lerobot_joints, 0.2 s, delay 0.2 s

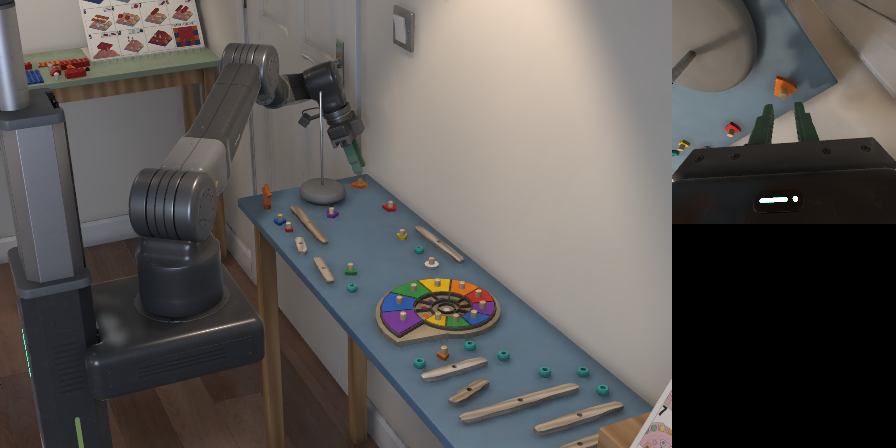R joints -53 82 24 -22 74 94, 634 521 56, 29 -21 -93, 59 81 0, 26. Torso joints 481. Base. Camera -278 -1510 981, 35 83 -44, 92 -39 -2
{"j1.pos": -52.6, "j2.pos": 82.1, "j3.pos": 23.9, "j4.pos": -21.9, "j5.pos": 74.5, "j6.pos": 94.5, "grip.pos": 23, "t1.pos": 481.2, "forward.pos": 0.0, "left.pos": 0.0, "turn_left.pos": 0.0}

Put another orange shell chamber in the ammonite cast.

{"j1.pos": -52.5, "j2.pos": 84.4, "j3.pos": 23.2, "j4.pos": -22.1, "j5.pos": 73.0, "j6.pos": 95.0, "grip.pos": 23, "t1.pos": 481.2, "forward.pos": -0.1, "left.pos": 0.0, "turn_left.pos": 0.0}
